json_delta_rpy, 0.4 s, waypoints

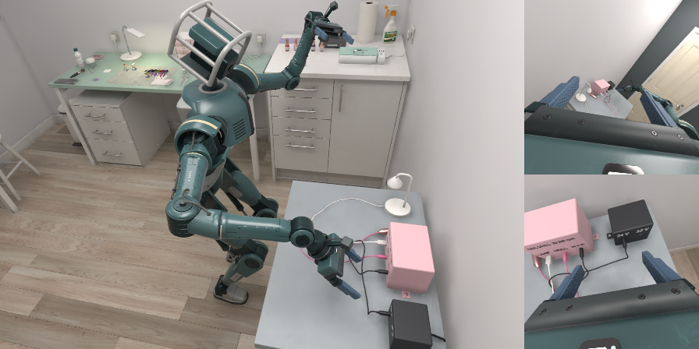R 564 -507 137, 70 -2 -71, -1 -100 2, 104. L 445 275 487, 52 -85 -7, -80 -51 32, 110. Base. Camera 489 -1061 962, -21 73 -65, 97 22 -7

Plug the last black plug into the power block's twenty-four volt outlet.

{"right": {"position": {"x": -16.1, "y": 21.2, "z": 22.4}, "rotation": {"roll": 0.4, "pitch": -3.3, "yaw": 0.5}, "grip": 1.00}, "left": {"position": {"x": 0.1, "y": 0.0, "z": 0.0}}}
